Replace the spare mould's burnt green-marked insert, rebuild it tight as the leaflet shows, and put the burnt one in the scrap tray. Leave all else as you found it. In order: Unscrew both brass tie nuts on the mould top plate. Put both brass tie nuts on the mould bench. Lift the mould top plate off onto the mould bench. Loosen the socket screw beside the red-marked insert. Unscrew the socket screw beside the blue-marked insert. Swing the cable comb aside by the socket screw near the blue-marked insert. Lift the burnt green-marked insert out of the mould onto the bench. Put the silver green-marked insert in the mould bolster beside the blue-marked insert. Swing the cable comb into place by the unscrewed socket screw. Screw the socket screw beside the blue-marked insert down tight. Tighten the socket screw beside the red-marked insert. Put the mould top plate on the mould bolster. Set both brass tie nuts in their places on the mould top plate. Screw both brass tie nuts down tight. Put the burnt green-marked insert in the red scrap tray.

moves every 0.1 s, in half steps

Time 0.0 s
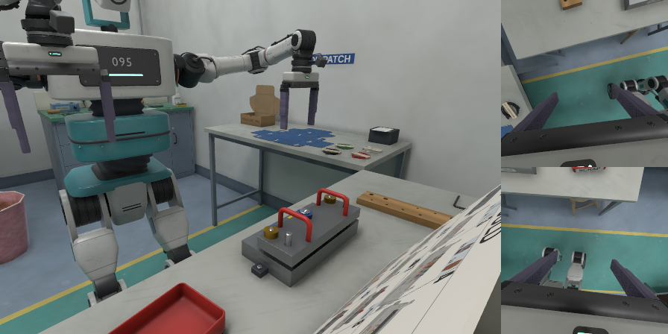C519 R416535375500600500423500437128e349479343 L542543479500600500422500437128e507488544

hold
hold
L498504493498504501500
L491508485495512503500
L488514476495520505500e507518496
L482518464492528506500e515534489
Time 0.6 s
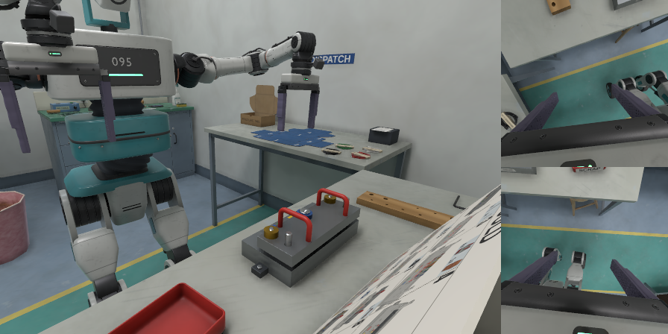C519 R416535375500600500423500437128e349479343 L540545475497600497416496446128e508490543

L477522453487536509500e519536484
L469522443485544509500
L462520432483552508500
Re500502500 L456516423482560506500e525534465
L450512415480566505500e529526458
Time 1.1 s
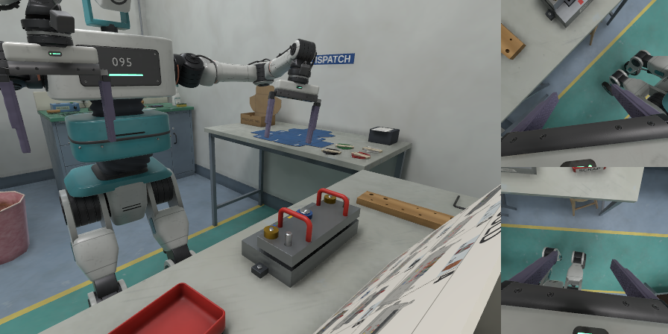C519 R416535375500600500423500437128e349479343 L530551457485598486401484494128e513500536

L445504409477572502500e530522448
L439500408478578498500e529522443
L433494408479582495500e531508436
L430488412479584493500e529498427
L430482418480584489500e526490422
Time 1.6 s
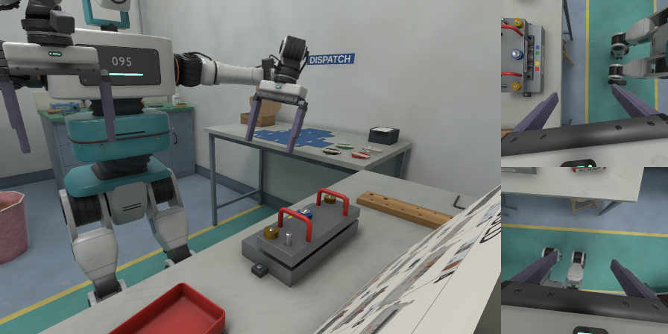C519 R416535375500600500423500437128e349479343 L511549432475595483426493567128e522504518

L432482429483584487500e523472427
L437482440486584484500e519462426
Re500504500 L443480450488582482500e512456429
L448482462492578482500e506446437
L458484471495570480500e500442444
